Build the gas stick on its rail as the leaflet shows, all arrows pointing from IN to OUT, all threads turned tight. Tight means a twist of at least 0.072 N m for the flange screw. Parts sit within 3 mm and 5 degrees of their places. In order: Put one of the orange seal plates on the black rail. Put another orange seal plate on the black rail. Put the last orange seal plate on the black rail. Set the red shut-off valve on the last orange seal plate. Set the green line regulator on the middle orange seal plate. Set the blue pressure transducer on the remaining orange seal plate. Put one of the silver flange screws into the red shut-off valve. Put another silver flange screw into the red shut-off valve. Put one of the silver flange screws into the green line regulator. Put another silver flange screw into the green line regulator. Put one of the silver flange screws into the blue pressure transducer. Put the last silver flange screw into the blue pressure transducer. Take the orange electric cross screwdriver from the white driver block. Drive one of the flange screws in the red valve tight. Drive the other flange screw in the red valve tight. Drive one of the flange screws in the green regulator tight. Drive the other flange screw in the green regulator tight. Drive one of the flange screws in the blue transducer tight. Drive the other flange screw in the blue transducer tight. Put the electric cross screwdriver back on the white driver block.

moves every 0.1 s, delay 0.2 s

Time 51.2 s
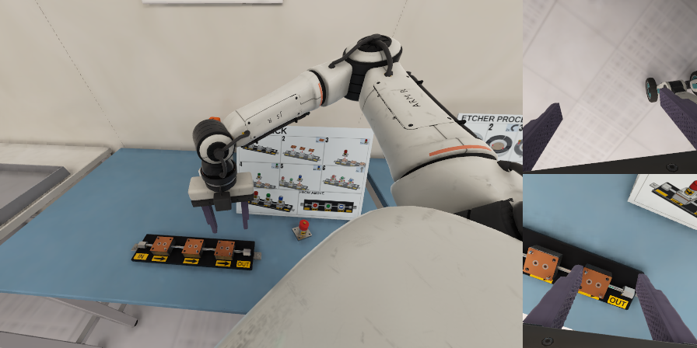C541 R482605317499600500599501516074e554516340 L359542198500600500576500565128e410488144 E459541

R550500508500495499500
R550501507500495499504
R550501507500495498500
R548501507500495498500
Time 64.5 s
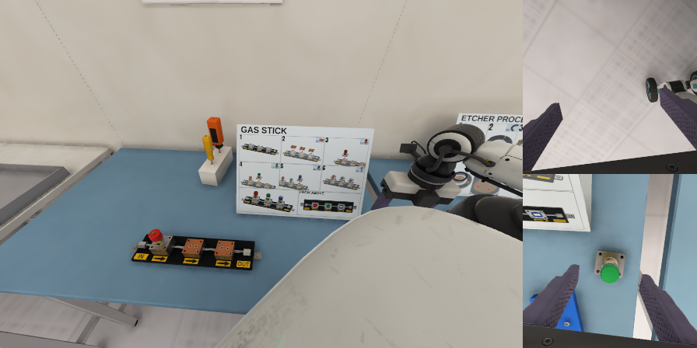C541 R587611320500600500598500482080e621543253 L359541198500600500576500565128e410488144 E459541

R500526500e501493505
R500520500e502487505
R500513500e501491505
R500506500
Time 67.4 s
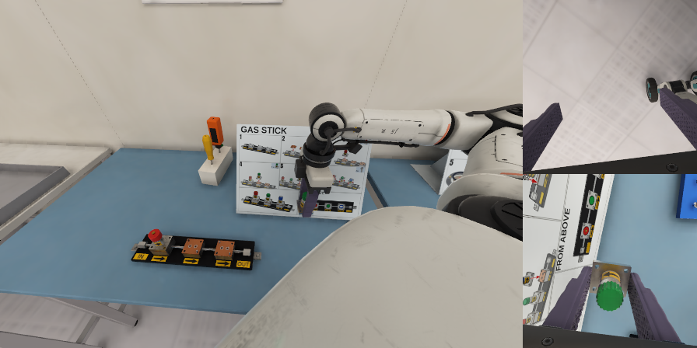C541 R524604332501600500488500401048e598537322 L359541198500600500576500565128e410488144 E459541

R448499488501530501500
R449499485500531501500e447500526
R449499483500530501500e447495521
R450498481500530501500e446495516
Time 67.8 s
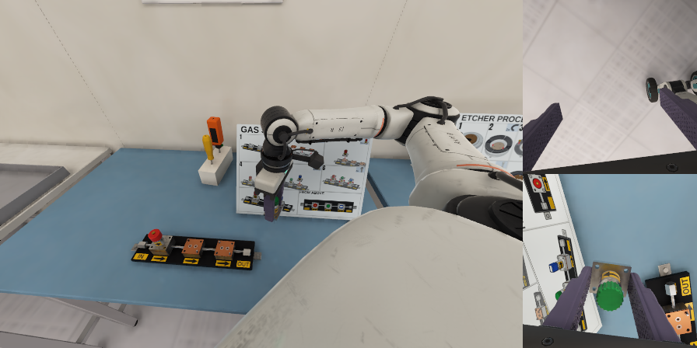C541 R500604327501600500445500417048e574538337 L359541198500600500576500565128e410488144 E459541

R450499479500530501500
R451500478500529501500
R452499477500528501500
R453499475500528500500
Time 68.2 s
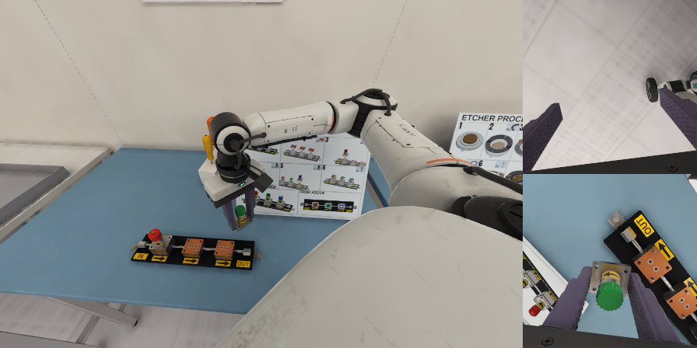C541 R478604318501600500414500449048e549537343 L359541198500600500576500565128e410488144 E459541

R454499473501528500500
R458499474501526501500
R463499476500523501500
R472499481500518501500
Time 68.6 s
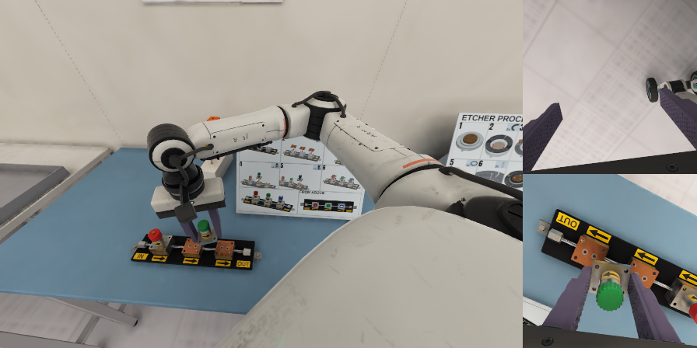C541 R458604307501600500401501489048e525538340 L359541198500600500576500565128e410488144 E459541

R481499487500512501500
R491499494500506501500
hold
hold
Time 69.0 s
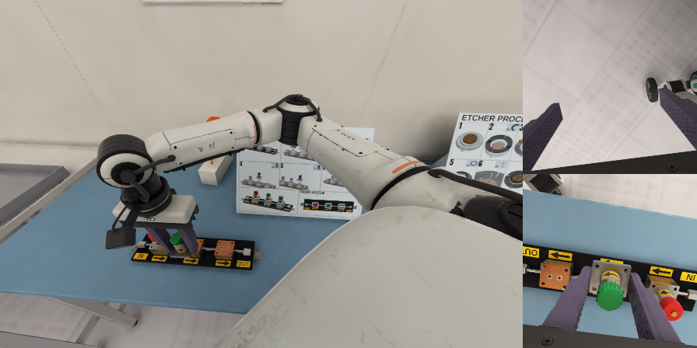C541 R449604301500600500400500509048e515538337 L359541198500600500576500565128e410488145 E459541

hold
hold
R500504509
R501510518
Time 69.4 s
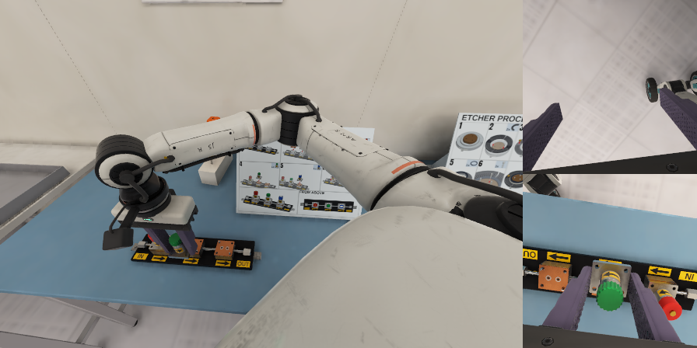C541 R449604301500600500400500509048e515538337 L359541198500600500576500565128e410488144 E459541

R502517520
R501521518
R500518510
R500514503
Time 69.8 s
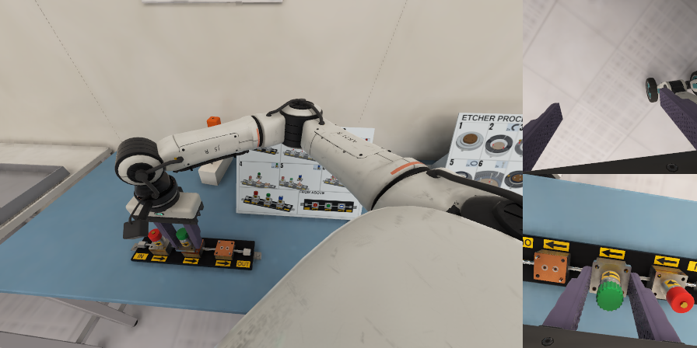C541 R449611309500600500400500508048e518542338 L359541198500600500576500565128e410488144 E459541

R500510501
R500508500
R500504500
R500501500
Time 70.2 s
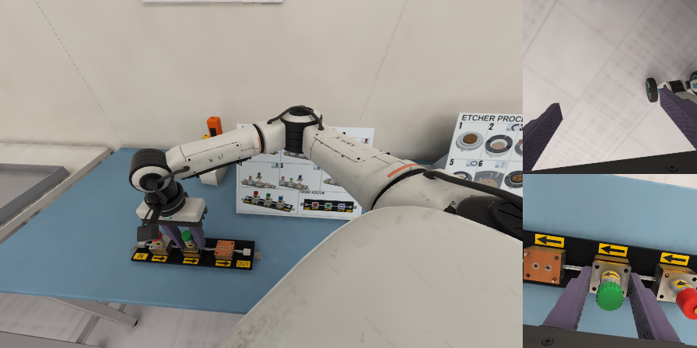C541 R449616310500600500400500508048e519544338 L359541198500600500576500565128e410488144 E459541

hold
hold
R500501500500500500515
hold
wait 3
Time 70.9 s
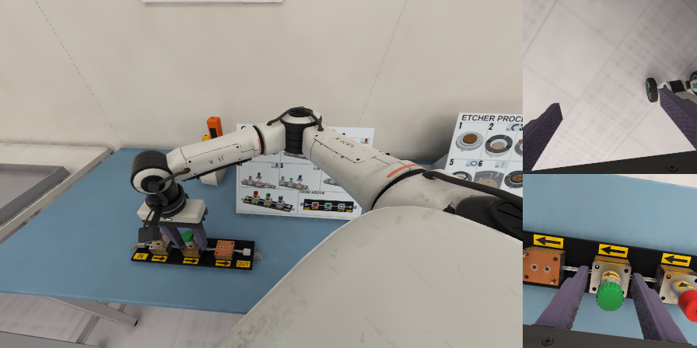C541 R449617310500600500400500509063e519544338 L359541198500600500576500565128e410488144 E459541

hold
R500494500
R500483500
R500473500
R500465500e500481501
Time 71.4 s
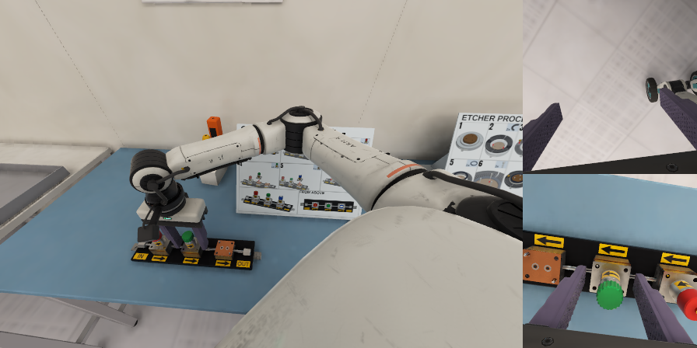C541 R449613310500600500400500509063e519543338 L359541198500600500576500565128e410488144 E459541

R506461503500498500500e505478503
R516461509501495500500e515478505
R525462514501493500500
R531463518501491500500
